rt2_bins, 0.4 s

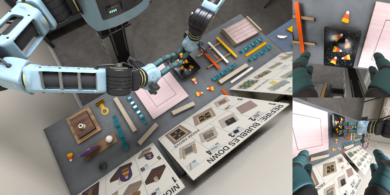R 444 -22 256, -1 74 -67, -6 67 74, 112, tips 19 -79 123, 19 78 124, -19 78 124, -19 -79 123. L 362 199 110, 1 1 -100, 12 -99 0, 112, tips 19 79 123, 19 -76 125, -19 -76 125, -19 76 125. Base. Camera 616 -210 739, -27 16 -95, 55 84 -1

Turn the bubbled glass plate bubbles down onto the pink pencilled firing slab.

0 121 125 99 205 122 130 0 128 127 127 128 130 127 128 130 127 128 129 128 128 128 128 128 128 128 0 128 128 128 128 128 127 128 129 128 128 128 128 128 128 128
